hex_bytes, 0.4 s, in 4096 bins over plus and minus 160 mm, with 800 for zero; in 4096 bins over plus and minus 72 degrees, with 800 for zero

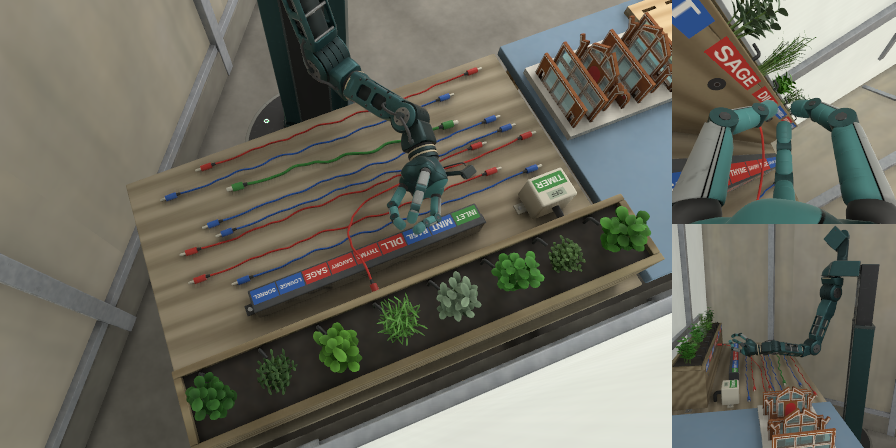R 104 880 347, -30 -25 -92, -78 -50 39, 18, tips 0 -17 153, 15 9 153, -15 9 153. Base. Camera 1057, -4 93 37, 100 4 0

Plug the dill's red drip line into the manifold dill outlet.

6A74CF528A3C55E98DE07800800800800800800800800800800800800
